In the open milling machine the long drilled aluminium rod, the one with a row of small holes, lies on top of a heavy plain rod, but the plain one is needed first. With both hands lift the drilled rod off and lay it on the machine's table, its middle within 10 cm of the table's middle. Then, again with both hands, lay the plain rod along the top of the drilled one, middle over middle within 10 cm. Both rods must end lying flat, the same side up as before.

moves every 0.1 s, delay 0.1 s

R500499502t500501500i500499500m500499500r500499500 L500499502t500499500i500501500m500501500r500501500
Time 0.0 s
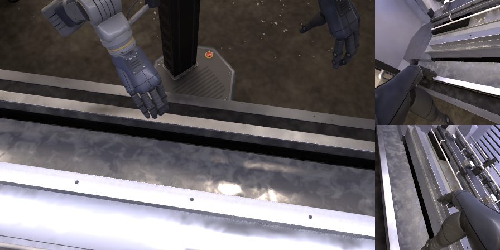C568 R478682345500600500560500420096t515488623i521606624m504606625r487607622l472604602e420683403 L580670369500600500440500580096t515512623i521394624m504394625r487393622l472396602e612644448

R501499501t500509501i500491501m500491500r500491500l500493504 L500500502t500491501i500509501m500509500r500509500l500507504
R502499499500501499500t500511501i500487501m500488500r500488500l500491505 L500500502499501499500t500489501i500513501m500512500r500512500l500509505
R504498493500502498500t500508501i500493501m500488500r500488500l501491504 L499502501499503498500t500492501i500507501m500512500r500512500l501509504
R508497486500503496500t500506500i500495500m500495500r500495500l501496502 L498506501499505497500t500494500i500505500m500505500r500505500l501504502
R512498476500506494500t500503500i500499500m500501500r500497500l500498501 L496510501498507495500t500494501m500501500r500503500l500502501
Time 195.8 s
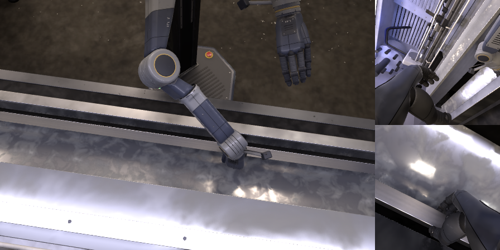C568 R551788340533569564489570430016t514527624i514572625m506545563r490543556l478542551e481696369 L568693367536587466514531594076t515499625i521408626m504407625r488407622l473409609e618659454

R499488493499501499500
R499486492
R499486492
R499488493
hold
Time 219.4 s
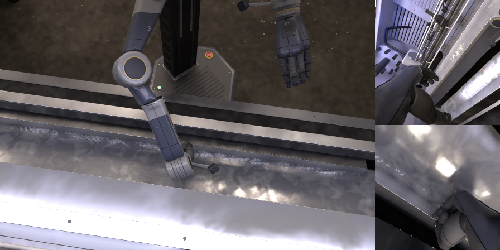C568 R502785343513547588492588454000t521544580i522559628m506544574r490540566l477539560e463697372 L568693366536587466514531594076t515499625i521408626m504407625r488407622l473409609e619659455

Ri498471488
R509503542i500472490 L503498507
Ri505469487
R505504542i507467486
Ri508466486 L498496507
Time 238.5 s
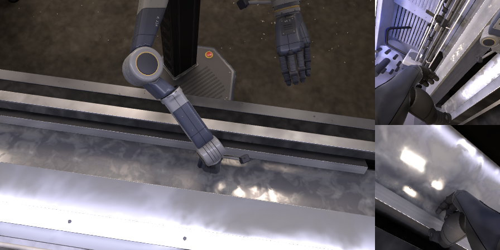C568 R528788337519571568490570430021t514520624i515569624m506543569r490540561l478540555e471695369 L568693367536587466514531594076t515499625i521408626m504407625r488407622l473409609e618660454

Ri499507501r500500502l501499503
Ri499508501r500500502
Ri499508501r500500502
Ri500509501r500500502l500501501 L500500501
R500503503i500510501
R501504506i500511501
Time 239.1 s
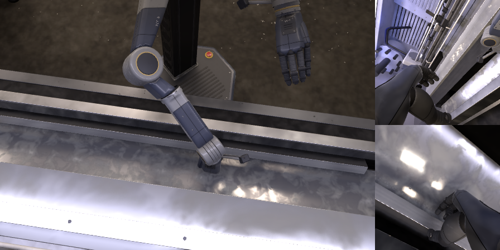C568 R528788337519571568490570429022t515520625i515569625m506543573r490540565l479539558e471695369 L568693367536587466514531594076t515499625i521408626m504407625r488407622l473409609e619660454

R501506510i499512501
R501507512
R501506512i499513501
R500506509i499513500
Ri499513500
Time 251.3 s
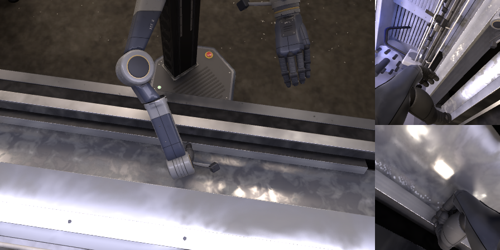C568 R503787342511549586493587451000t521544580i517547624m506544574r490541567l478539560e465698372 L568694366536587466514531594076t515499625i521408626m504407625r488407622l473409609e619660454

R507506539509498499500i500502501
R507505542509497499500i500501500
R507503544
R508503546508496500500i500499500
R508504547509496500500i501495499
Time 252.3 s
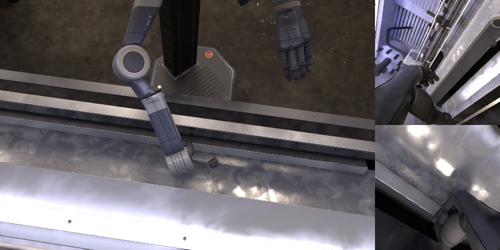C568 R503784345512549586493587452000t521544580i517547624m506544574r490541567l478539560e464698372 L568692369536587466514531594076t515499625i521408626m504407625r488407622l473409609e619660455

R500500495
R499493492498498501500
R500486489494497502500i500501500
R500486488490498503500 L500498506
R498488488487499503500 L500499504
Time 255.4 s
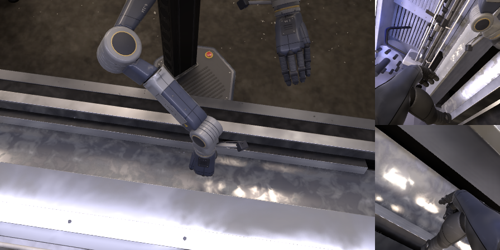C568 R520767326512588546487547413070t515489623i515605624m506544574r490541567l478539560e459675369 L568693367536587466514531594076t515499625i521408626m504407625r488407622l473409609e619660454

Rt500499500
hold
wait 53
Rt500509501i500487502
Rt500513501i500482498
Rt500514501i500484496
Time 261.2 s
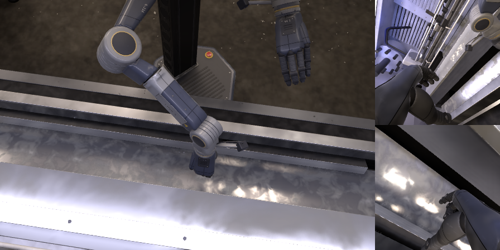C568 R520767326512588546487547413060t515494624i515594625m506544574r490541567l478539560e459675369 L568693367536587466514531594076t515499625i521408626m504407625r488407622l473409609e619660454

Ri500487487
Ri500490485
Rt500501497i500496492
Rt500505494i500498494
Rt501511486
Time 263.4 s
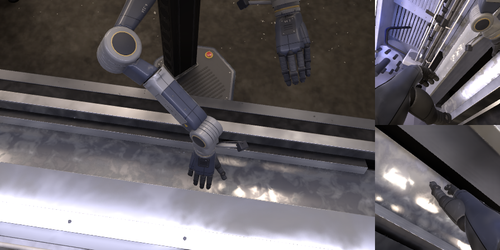C568 R520767326512588546487547413028t562601575i526640601m504647609r482643601l463615593e459675369 L568693367536587466514531594076t515499625i521408626m504407625r488407622l473409609e619660454

Rt499500501i499474512m500483509r501493505l499500499
Rt501497504i497454510m500459511r503469515l502485508
Rt505495503i498451499m500446503r504449511l505467508
Rt505494504i498467493m500457495r503451501l505461500
Rt501497502r502465492l504467493
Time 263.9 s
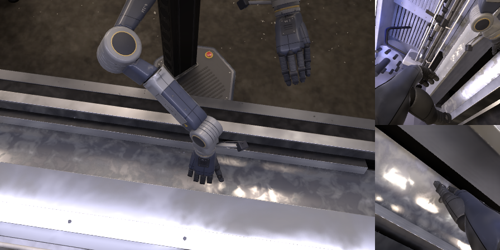C568 R520767326512588546487547413000t563598578i523586607m505593615r486595613l466586598e459675369 L568693367536587466514531594076t515499625i521408626m504407625r488407622l473409609e619660454

Rt501498502i500495498m500492496
Rm500497498
Rr500498499
Rm500499499
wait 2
Ri500494496m500493495r500494495l501495496
Rt499500500r500493495
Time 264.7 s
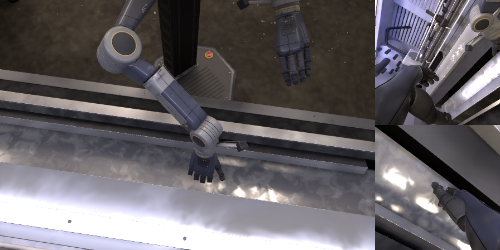C568 R520767326512588546487547413000t564596580i523580604m505583610r487577605l468568590e459675369 L568693367536587466514531594076t515499625i521408626m504407625r488407622l473409609e619660454

Ri499493496m500493496r500493496l501495496
Rt498501500i499495497m500494497r500495497l500496498
Rt501500500i499497500m500497501r500498501l500498500
Ri500499501
Rt501499500
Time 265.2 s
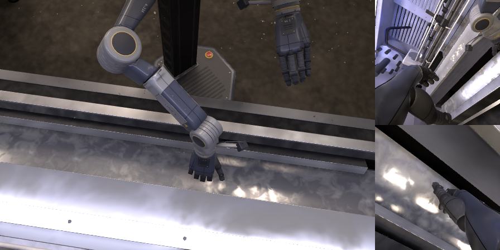C568 R520767326512588546487547413000t564596580i522572601m505575607r487570602l469562587e459675369 L568693367536587466514531594076t515499625i521408626m504407625r488407622l473409609e619660454

hold
hold
R493504505506499502500
R487508509512497503500
R486510510515497502500
R486510510515497502500
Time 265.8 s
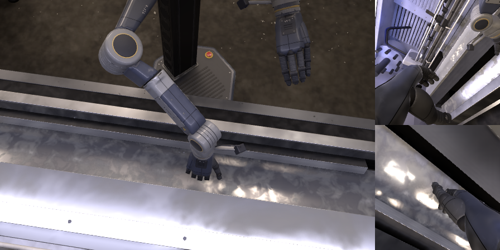C568 R516769328508582556488557419000t564596580i523572601m505575607r487570602l469562587e460680369 L568693367536587466514531594076t515499625i521408626m504407625r488407622l473409609e619660454

R487510513514498500500
R488511515513499499500
R487512515513500498500
R488512515513500498500
R491511515512500498500
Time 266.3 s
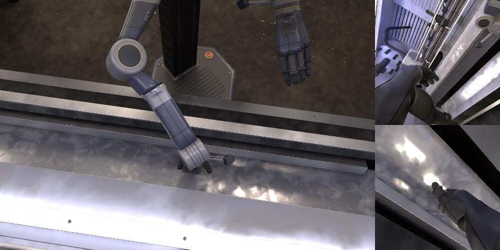C568 R508776336508564577491577437000t564596580i523572601m505575607r487570602l469562587e462689370 L568693367536587466514531594076t515499625i521408626m504407625r488407622l473409609e619660454

R493509515511500499500e510512500
R494508516510500499500
R495507516509500499500
R497505515507500499500
R500503513505500499500
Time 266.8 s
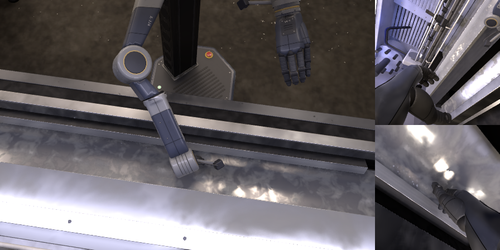C568 R505780344509547588493588453000t564596580i523572601m505575607r487570602l469562587e464696371 L568693367536587466514531594076t515499625i521408626m504407625r488407622l473409609e619660454

R501501508
hold
hold
R500499503
R500499504
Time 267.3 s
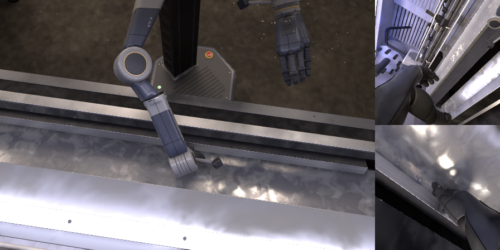C568 R505781347510544589493590456000t564596580i523572601m505575607r487570602l469562587e464696371 L568693367536587466514531594076t515499625i521408626m504407625r488407622l473409609e619660454

hold
hold
hold
R501498505
R502497508499499500500
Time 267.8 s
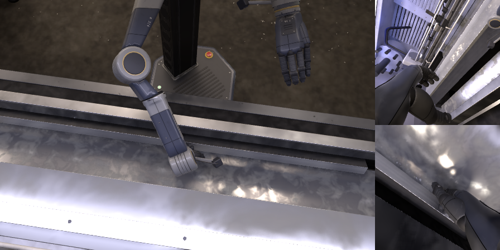C568 R505781348510544589493590456000t564596580i523572601m505575607r487570602l469562587e463696371 L568693367536587466514531594076t515499625i521408626m504407625r488407622l473409609e619660454

R501498508
R500500508
R501502509501500500500
R502503510502500500500
R502503513503500500500
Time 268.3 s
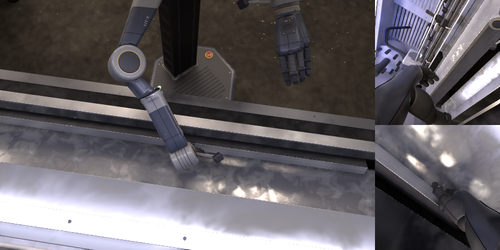C568 R505781351509545589493589456000t564596580i523572601m505574606r487570602l469562587e460696372 L568693367536587466514531594076t515499625i521408626m504407625r488407622l473409609e619660454

R503504517504500499500m500501501
R503504520
R504505523505500499500m501502503
Rm501501505
L501498503
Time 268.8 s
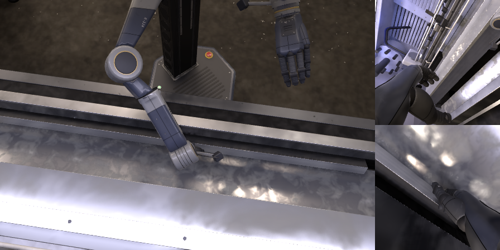C568 R505781351509546588493589455000t564596580i523572601m505575603r487570602l469562587e458695372 L568693367536587466514531594076t515499625i521408626m504407625r488407622l473409609e619660454

hold
R504505522m500500506
R504505521m500500507
R504504522m500500508
R505504524m500500508
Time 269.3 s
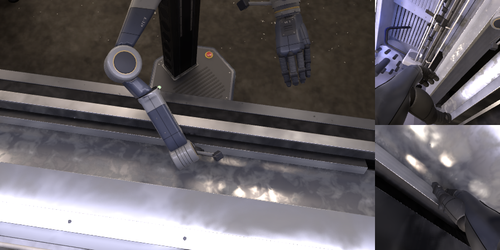C568 R505781351509547588493588454000t564596580i523572601m505575604r487570602l469562587e458695373 L568693366536587466514531594076t515499625i521408626m504407625r488407622l473409609e619660454

R505503526509499499500m500500508e506507501
R505502528m500500509
R505502530509500498500
Rm500498509
R505504530m500497509 L500498506
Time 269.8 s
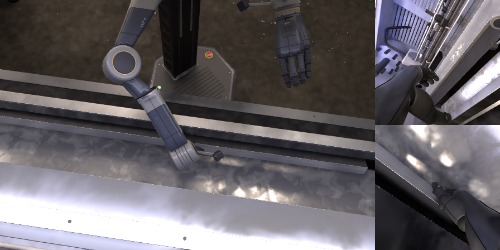C568 R505781351509546588493589454000t564596580i523572601m505577606r487570602l469562587e457694372 L568693366536587466514531594076t515499625i521408626m504407625r488407622l473409609e619660454

Rm500496509
Rm500495508
R506504530
R506503531m500494508
R506502531m500493508
R506502531m500492508
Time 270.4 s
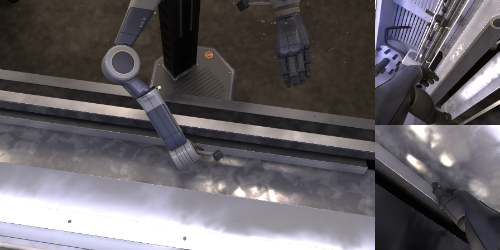C568 R505780351509547588493588454000t564596580i523572601m505578606r487570602l469562587e457693372 L568694366536587466514531594076t515499625i521408626m504407625r488407622l473409609e619660454

hold
Rm500491507
hold
R506504529
R505504524m500492506
R504504517508500499500m500492505
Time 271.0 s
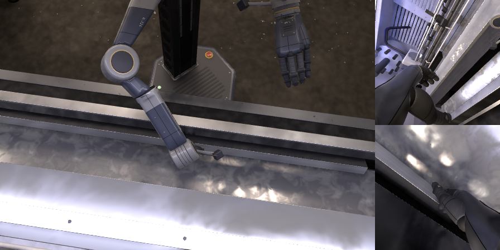C568 R505780351509546588493589454000t564596580i523572601m505575608r487570602l469562587e457693372 L568693366536587466514531594076t515499625i521408626m504407625r488407622l473409609e619660455

R503502511
R502500506m500495503
R501500502m500498502
R501501499504500499500
R500503497503500499500m500501500
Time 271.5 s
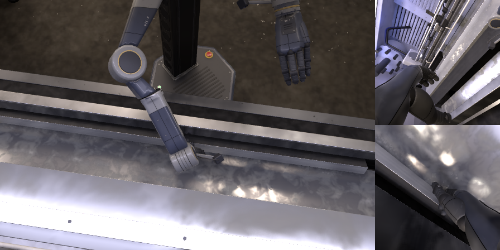C568 R505780350509542590494591458000t564596580i523572601m505570613r487570602l469562587e463696372 L568693367536587466514531594076t515499625i521408626m504407625r488407622l473409609e619660454

R500505496503500499500m500502499
R500504499503500499500m500505496
R500502503502500500500m500505496
R500501507502500500500m500503496
R501501511504500500500 L500499503
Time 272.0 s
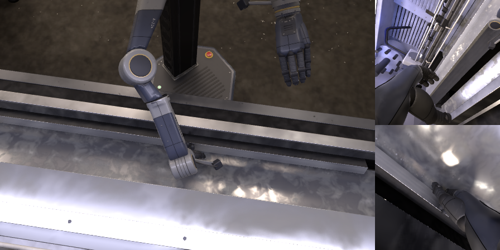C568 R505782349509538592495593462000t564596580i523572601m505574609r487570602l469562587e467699372 L568693367536587466514531594076t515499625i521408626m504407625r488407622l473409609e619660454

R502502514505500499500m500500499
R503503519506500499500m500500499
R503504523507500499500m500499500
R504505527508500499500
R504505529509500499500m500497502
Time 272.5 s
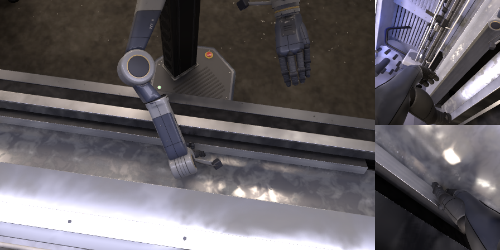C568 R505781350510537592495593463000t564596580i523572601m505577605r487570602l469562587e465699372 L568693366536587466514531594076t515499625i521408626m504407625r488407622l473409609e619660454

R505505530511499498500m500496503
R505505530m500494504e509511502
R505505530511500498500
Rm500493505
Rm500492505
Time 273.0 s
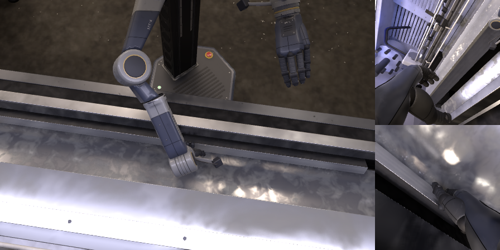C568 R505781350510538592494593462000t564596580i523572601m505578604r487570602l469562587e463697372 L568693366536587466514531594076t515499625i521408626m504407625r488407622l473409609e619660454

Rm500491506
R505503532m500491506
R505501534m500490506
R506501535
R506501535m499489505
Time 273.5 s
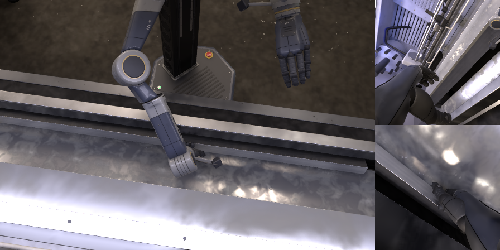C568 R505781350510538592495593462000t564596580i523572601m505578606r487570602l469562587e463697372 L568694366536587466514531594076t515499625i521408626m504407625r488407622l473409609e619660454

Rm499488505
Rm499487505
Rm500486505
R505501535
R506499536m500486505
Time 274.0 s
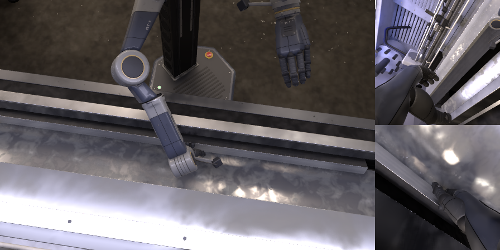C568 R505781350510538592495593462000t564596580i523572601m505577606r487570602l469562587e462697372 L568693366536587466514531594076t515499625i521408626m504407625r488407622l473409609e619660455

Rm500485505
R506502536
Rm500485503
hold
Rm500485502
R507502538514500498500
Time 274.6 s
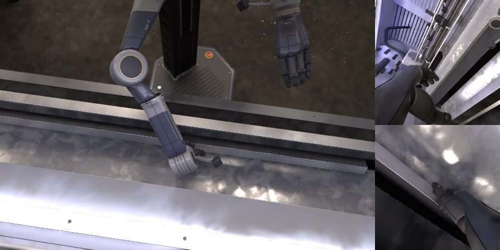C568 R505780350510538592495592462000t564596580i523572601m505576608r487570602l469562587e462696372 L568694366536587466514531594076t515499625i521408626m504407625r488407622l473409609e619660455

R507503540515500498500
Rm500485501
R507503540514499498500m500485501
Rm500485501
hold
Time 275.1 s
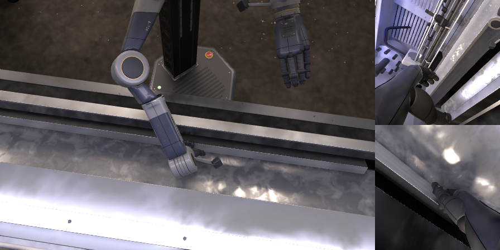C568 R505780350509536593495593464000t564596580i523572601m505575608r487570602l469562587e463697372 L568694366536587466514531594076t515499625i521408626m504407625r488407622l473409609e619660455

R507503541
R507503542515500498500m500484500
R507503543516500498500
hold
hold
hold
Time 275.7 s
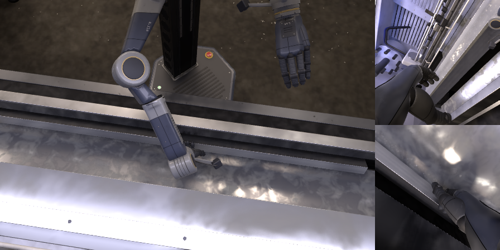C568 R505780350510536593495593465000t564596580i523572601m505574607r487570602l469562587e463697372 L568694366536587466514531594076t515499625i521408626m504407625r488407622l473409609e619660455

R508502544
R508501544
Rm501485501
hold
hold
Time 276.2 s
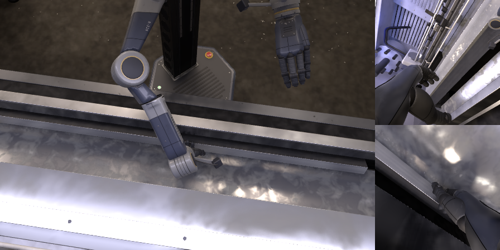C568 R505779351509536593495593465000t564596580i523572601m505574606r487570602l469562587e462697372 L568694366537587466514531594076t515499625i521408626m504407625r488407622l473409609e619660455

R508503543
Rm500486502
R509503544m500486503
R509502545
Rm500487504
R509503545m499488504
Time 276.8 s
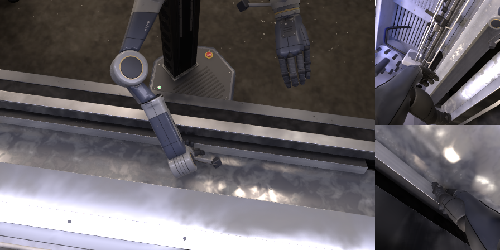C568 R505779351510536593494593465000t564596580i523572601m506572606r487570602l469562587e462696372 L568694366537587466514531594076t515499625i521408626m504407625r488407622l473409609e619660455

hold
Rm499488504
hold
R508504546m500489505
R508505547
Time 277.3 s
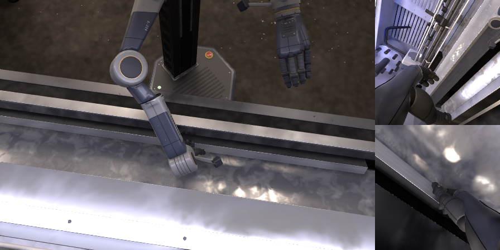C568 R505779351509536593495593464000t564596580i523572601m504571606r487570602l469562587e461696372 L568694366536587466514531594076t515499625i521408626m504407625r488407622l473409609e619660455

hold
hold
Rm501507506
Ri500505504m501511505
R504511521m501513505 L501501498
